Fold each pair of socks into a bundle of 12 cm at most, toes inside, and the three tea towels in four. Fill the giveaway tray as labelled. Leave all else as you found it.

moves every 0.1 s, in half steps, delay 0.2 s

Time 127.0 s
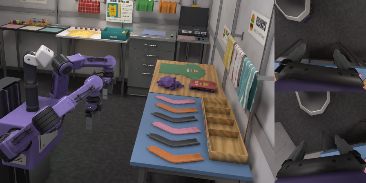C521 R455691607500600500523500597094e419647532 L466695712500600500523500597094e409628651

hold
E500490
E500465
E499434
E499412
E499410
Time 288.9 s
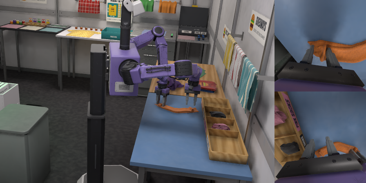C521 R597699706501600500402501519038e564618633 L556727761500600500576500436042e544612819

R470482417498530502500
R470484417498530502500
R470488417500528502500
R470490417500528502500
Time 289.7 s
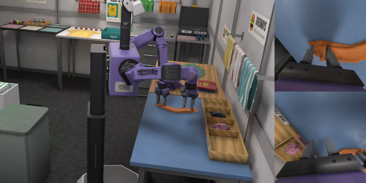C521 R587694677500600500414500551038e546617607 L556727760500600500576500436042e544613819

R492500477
hold
hold
hold
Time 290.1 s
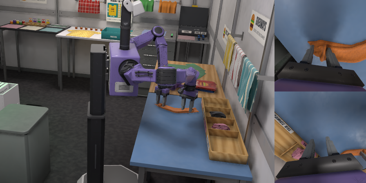C521 R585694672500600500417500556038e542619603 L556727761500600500576500436042e544613819

hold
L500502500
L500504500
L500506500
L500508502
hold
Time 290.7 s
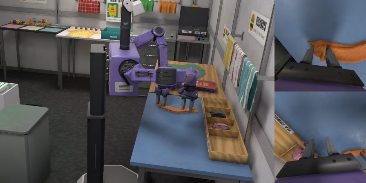C521 R585694672500600499417500556038e542619603 L557727760500600500576500435042e544613819

hold
L500504500
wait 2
L500504500502500502493
hold
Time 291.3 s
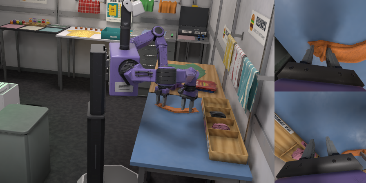C521 R585694672500600499417500556038e542619603 L557727760501600499576499436042e544613819

L504506498502500500490
L504506496500500500494
L506504497500500500490
L507504495
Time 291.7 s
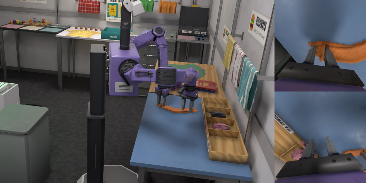C521 R585694672500600499417500556038e542619603 L557727760500600500576500435032e545613818

L507504495502500502496
L507506495
L507506495500500502494
L507506495
